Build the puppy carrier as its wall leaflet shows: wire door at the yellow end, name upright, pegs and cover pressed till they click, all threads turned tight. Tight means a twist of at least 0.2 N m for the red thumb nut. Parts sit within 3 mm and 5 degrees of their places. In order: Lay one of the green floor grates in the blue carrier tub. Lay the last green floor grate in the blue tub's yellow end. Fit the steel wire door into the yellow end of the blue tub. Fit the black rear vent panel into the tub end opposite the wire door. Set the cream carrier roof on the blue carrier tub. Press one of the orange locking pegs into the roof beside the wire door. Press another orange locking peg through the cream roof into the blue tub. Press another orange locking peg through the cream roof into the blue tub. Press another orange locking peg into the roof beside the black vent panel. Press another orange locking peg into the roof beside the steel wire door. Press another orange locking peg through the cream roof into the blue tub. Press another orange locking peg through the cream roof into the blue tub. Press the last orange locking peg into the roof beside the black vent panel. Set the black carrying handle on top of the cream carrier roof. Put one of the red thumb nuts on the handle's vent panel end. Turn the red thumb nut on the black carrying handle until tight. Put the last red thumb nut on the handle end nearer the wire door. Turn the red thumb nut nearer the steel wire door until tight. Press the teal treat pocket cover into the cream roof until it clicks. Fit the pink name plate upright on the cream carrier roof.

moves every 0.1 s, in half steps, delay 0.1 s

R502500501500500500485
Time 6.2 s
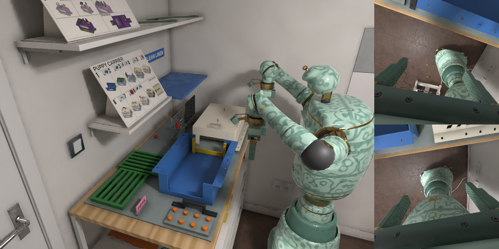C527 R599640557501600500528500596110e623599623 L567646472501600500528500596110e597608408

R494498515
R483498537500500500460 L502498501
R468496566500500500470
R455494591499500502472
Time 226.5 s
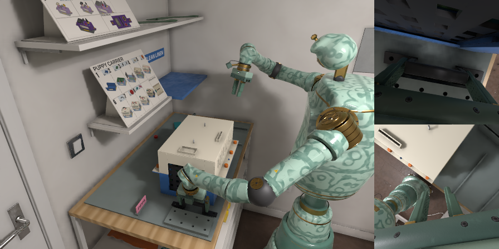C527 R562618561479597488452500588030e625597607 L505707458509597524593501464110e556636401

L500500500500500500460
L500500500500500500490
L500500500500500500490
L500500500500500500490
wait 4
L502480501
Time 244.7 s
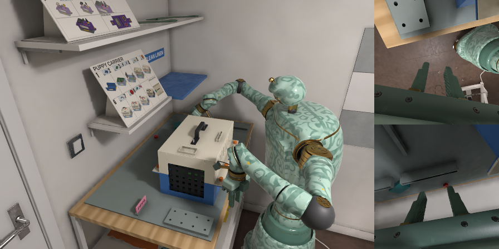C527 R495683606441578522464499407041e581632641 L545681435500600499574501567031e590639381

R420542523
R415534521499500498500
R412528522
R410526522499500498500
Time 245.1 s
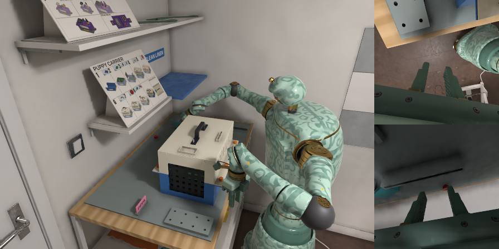C527 R478692610442579521464499407041e570635634 L545681435500600499574501567031e590639381

R408524523499500496500
R406522521499500496500
R408520521499498498500
R417516520499498498500
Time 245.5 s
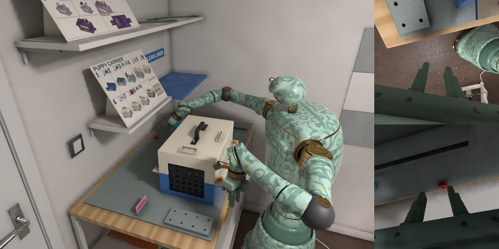C527 R458698616445581520464500407041e555641620 L545681435500600499574501567031e590639381

R437512515
R460508509500500500500
R480502505
R494498500
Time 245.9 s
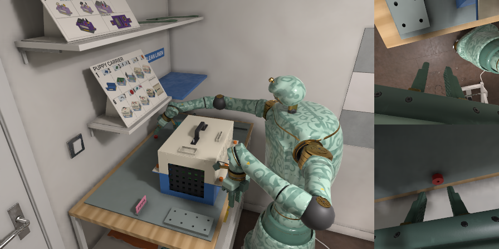C527 R446701619447582520465500406041e547646606 L544681435500600499574501567031e590639381

hold
hold
hold
hold
R501508496
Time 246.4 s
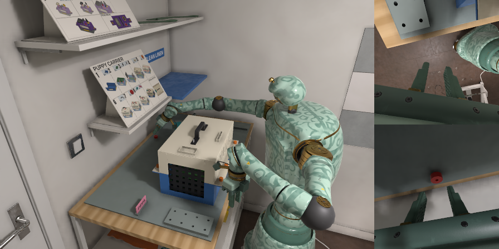C527 R445701619446582520465500406041e547646606 L545681435500600499574501567031e590639381

R500520494500502500500
R499530496
R501534498
R502528501
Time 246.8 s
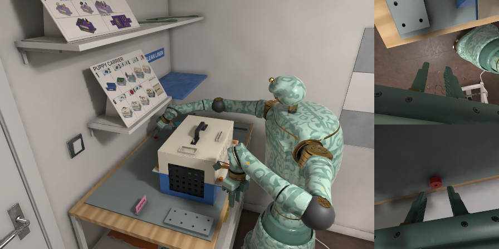C527 R445706618446582520464500407041e546649604 L545682435500600499574501567031e590639381

R502520501
R500510500
hold
R502500501
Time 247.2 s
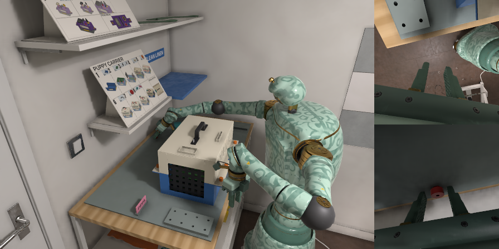C527 R445710618446582520464500407041e546651603 L545681435500600499574501567031e590639381

R502500501500500500460
R502500501500500500460
R502500501500500500463
hold
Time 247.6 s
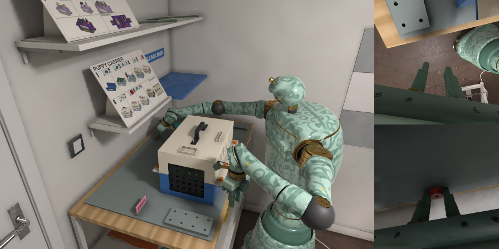C527 R445710618446582520464500407024e546651603 L545681435500600499574501567031e590639381

hold
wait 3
R504480499
R509460498502500499500
R529454492502498501500
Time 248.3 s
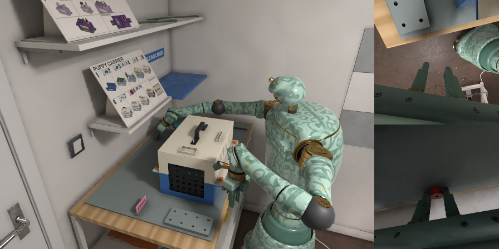C527 R446707618446582521464500407024e547648606 L544682435500600499574501567031e590639381

R554464487e544448579
R573468486499500502500
R591466481499500504500
R600464477501500504500
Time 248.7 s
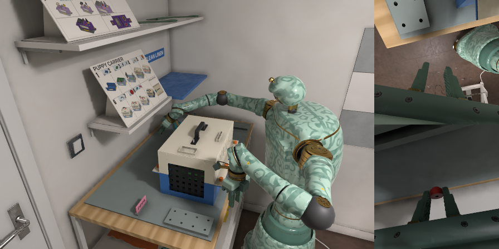C527 R458699615445581521465500407024e559638624 L545681435500600499574501567031e590639381

R602464478501500504500
R598466477
R594464477499500502500
R592460477
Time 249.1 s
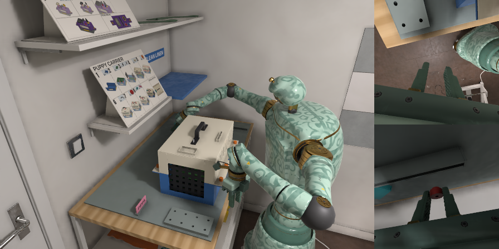C527 R480692610442579521465499406024e574633637 L545681435500600499574501567031e591639381

R588452478499500502500
R580442477500502500500e546480522
R573428480501500496500
R568414480500500492500
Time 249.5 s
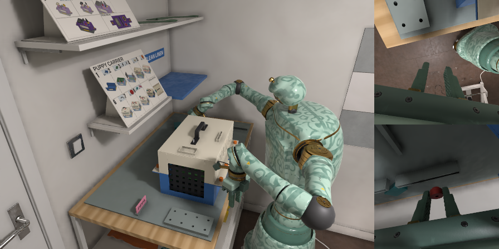C527 R498680605441578521464499407024e584630643 L545681435500600499574501567031e591639381

R564402481499500489500
R555394474498500491500
R538394455e495442480
R522394431e476422460
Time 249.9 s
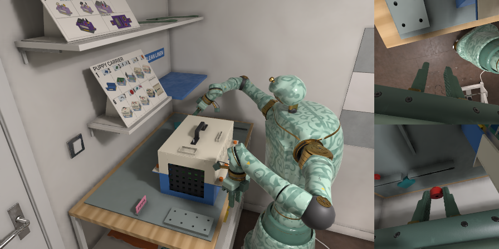C527 R510659600445581521464500407024e587621642 L545681435500600499574501567031e590639381

R509402413501500498500e462420445
R502416399e451424432
R496440384500498500500e446430420
R491458372
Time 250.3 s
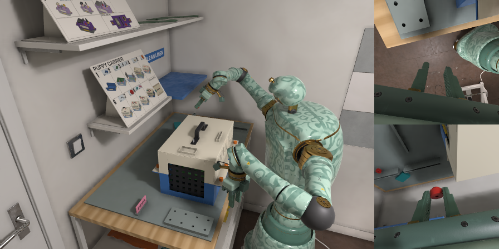C527 R512640580446581521464501407024e577604627 L545681435500600499574501567031e590639381

R488474369
R489480368
R489482368
R489484368
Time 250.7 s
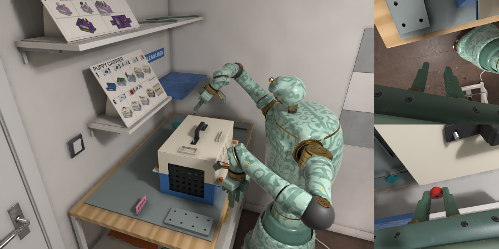C527 R509634552446581522464501407024e565595604 L544682435500600499574501567031e590639381

R489488366
R489494372
R490502383
R494508400498498501500
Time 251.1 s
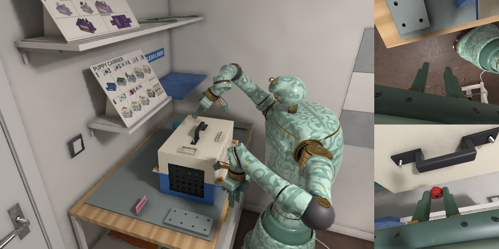C527 R507632523446581522464501407024e560592577 L545682435500600499574501567031e590639381

R496516422
R498522437498498499500
R496528449
R498532456
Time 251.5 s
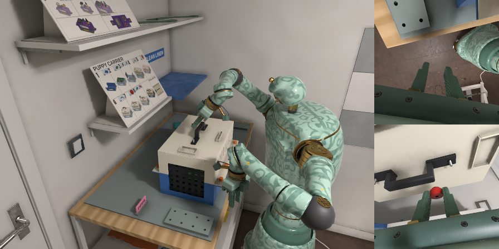C527 R506636506446582520465500406024e557596563 L545681435500600499574501567031e590639381

R498530464
R499524475
R501512488
hold
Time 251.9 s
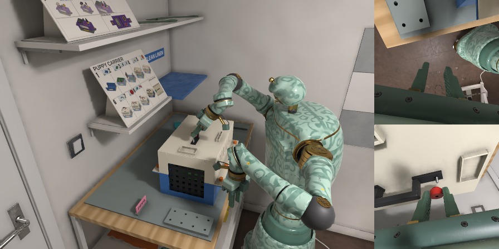C527 R505642499446582520465500406024e556599558 L545682435500600499574501567031e590639381

hold
hold
R500498500
hold
R500502500
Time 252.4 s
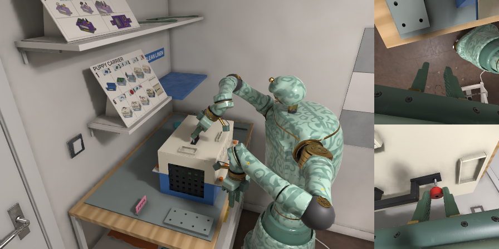C527 R505642499446582520465500406024e556599558 L545681435500600499574501567031e590639381

R498506499
R498508499
R500508500
R502506501
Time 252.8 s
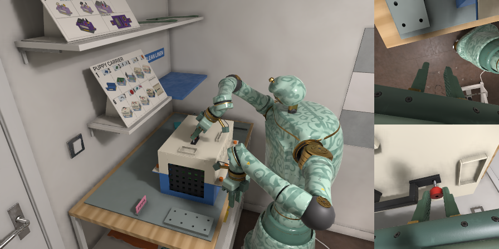C527 R505644499446582520465500406024e556600558 L545682435500600499574501567031e590639381

R502506501
hold
R500502500
hold
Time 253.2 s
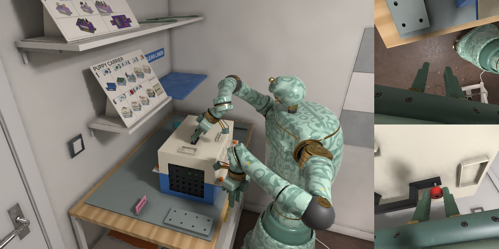C527 R505645499446582520465500406024e555600558 L545681435500600499574501567031e590639381

hold
R504506501
R503512503
R501508502
hold
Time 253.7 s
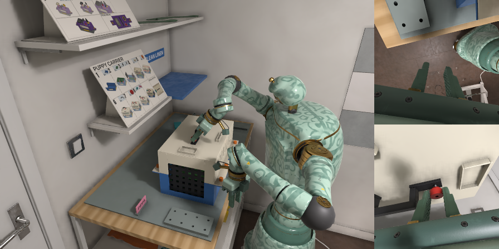C527 R505647499446582520465500406024e555601558 L545681435500600499574501567031e590639381

R502498501501500498500
hold
hold
R502498501500500500510
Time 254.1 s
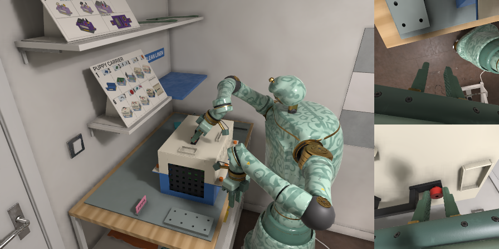C527 R505647499446582520465500406024e555601558 L545681435500600499574501567031e590639381

hold
hold
hold
R502500501501498498500
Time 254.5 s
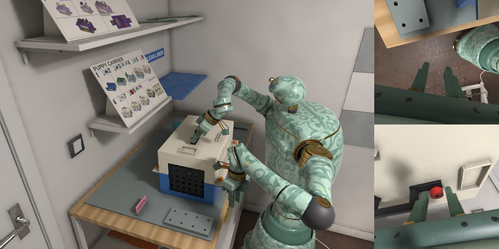C527 R505647499446582520465500406034e555601558 L545681435500600499574501567031e590639381

R500500500504480493500
R498500499508460486500
R499500498511438476500
R501500498513420468500
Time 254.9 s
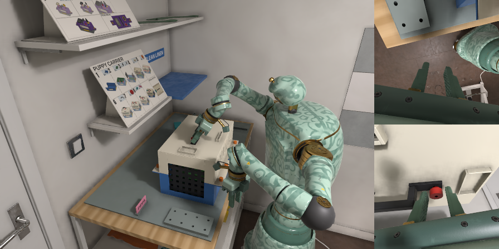C527 R505647499452587510494508401034e553602562 L545681435500600499574501567031e590639381

R501502498516412465500
R500502500517410463500
R502500501516410465500
R504500501516410465500
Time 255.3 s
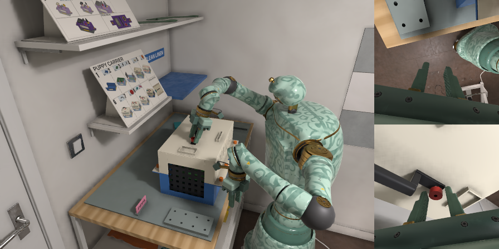C527 R505648499476597497559512420034e551604564 L545682435500600499574501567031e590639381

R503500503516412467500
R505498506515412469500
R503498503512408481500
R502498501504404495500
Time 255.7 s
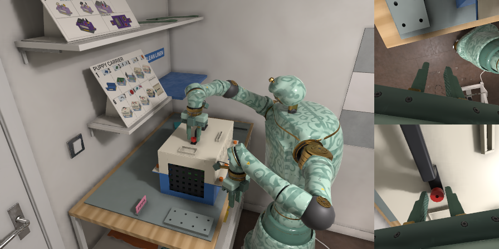C527 R505648499500600500597500475034e552606553 L544682435500600499574501567031e590639381

R501498502500402500500 L502498501
R501498502499402502500
R500500500499402502500
R500500500499400502500
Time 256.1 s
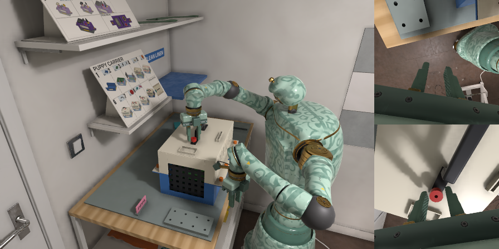C527 R505648499500600500588500547034e553606553 L545681435500600499574501567031e591639381

R502498501500406500500
R502498501500416500500
R502500501499434502500
R500500500499454502500
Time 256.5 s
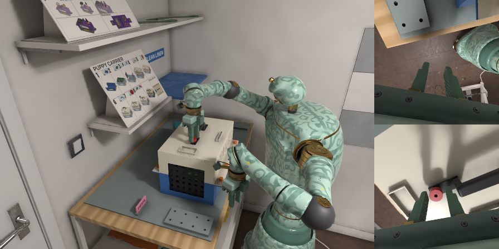C527 R505648499500600499544501590034e553606553 L545681435500600499574501567031e591639381

R502498501500478500500
hold
R502500501
R500500500500500500500
hold
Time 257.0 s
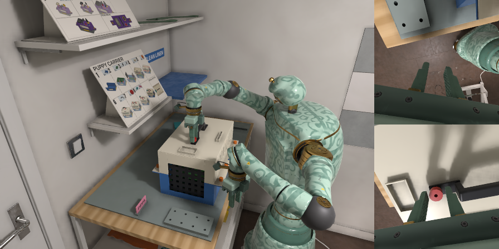C527 R505648499500600499535500594034e553606553 L545681435500600499574501567031e591639381

hold
R502500501502500501486
hold
R502500499
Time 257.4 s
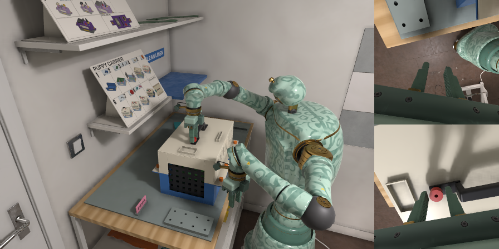C527 R505648499500600500534500594024e553606552 L545681435500600499574501567031e591639381

hold
hold
R502500501500500500495
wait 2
R502500501500524500500
R502500501500568500500
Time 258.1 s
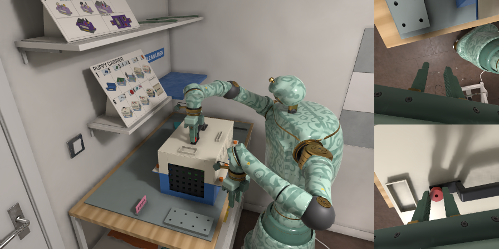C527 R505648499500600500537500593024e553606552 L545681435500600499574501567031e591639381

R502500501501596498500
R502500501501604498500
R502500501500606500500
R502500501500606500500
